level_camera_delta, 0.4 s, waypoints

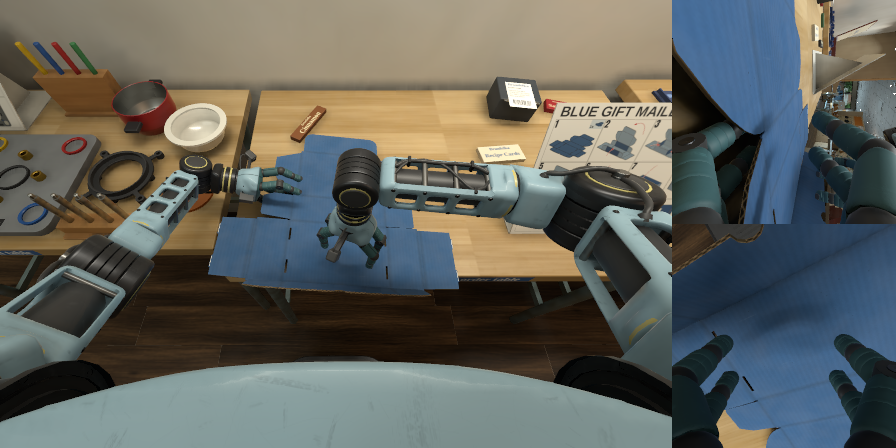R 31 548 254, 0 100 -1, -90 1 44, 86, tips 19 -51 131, 19 51 131, -19 51 131, -19 -52 131. L -105 577 418, 94 33 3, 33 -94 -9, 47, tips 18 31 131, 19 -31 131, -19 -31 132, -19 31 131. Base. Head 0 60. Camera 632, 0 87 49, 100 0 0

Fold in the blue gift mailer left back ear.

R511567514501448500501t500499500i500500500m500500500r500500500 L500500500500500500499t500500500i500500500m500500500r500500500 B500500500
